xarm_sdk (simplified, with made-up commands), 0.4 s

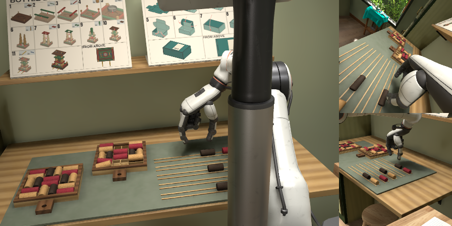R 673 -30 85, 1 0 -100, 15 99 1, 40, tips 21 24 176, 21 109 178, 8 61 105, -14 57 94, -30 56 84. Base. Camera -401 340 629, 90 -23 -36, -27 -96 -6
arm.set_servo_cartesian([672.7, -29.8, 84.6, 179.6, 0.7, 171.6])
arm.set_gripper_position(249)
arm.move_thumb(21.0, 24.1, 176.3)
arm.move_index(20.9, 109.4, 177.6)
arm.move_middle(8.4, 61.5, 104.9)
arm.move_ring(-14.1, 57.1, 93.7)
arm.move_little(-30.0, 55.7, 84.2)
base.move(0.0, 0.0, 0.0)

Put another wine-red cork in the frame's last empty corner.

arm.set_servo_cartesian([660.5, -124.1, 76.6, 180.1, -0.2, 172.3])
arm.set_gripper_position(252)
arm.move_thumb(20.9, 24.0, 176.3)
arm.move_index(20.9, 109.9, 177.6)
arm.move_middle(8.4, 61.6, 104.9)
arm.move_ring(-14.2, 57.2, 93.4)
arm.move_little(-29.6, 55.6, 84.1)
base.move(0.0, 0.1, 0.0)
